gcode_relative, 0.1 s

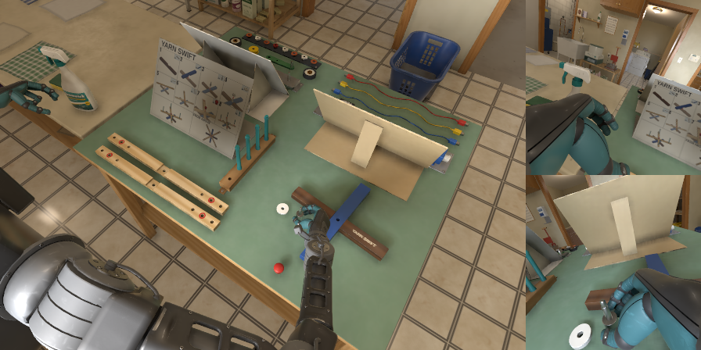R 541 -379 838, 26 70 -67, 94 -35 0, 27, tips 15 26 125, 24 70 125, 6 67 126, -10 40 66. L 415 461 1031, 39 -66 -64, -87 -50 -1, 52, tips 15 -13 125, 24 -80 126, 6 -80 125, -10 -40 66. Base. Camera 61 -511 1751, 50 28 -82, 48 -87 0

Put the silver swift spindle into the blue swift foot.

T1 G91 G1 X0.0 Y0.0 Z0.0 A0.0 B0.0 C0.0 S17.9
T1 M100 (thumb) 0.0 1.3 0.0
T1 M100 (index) 0.0 -1.2 -0.4
T1 M100 (middle) 0.0 -1.4 0.0
T2 G91 G1 X0.0 Y0.0 Z0.0 A0.0 B0.0 C0.0 S52.1
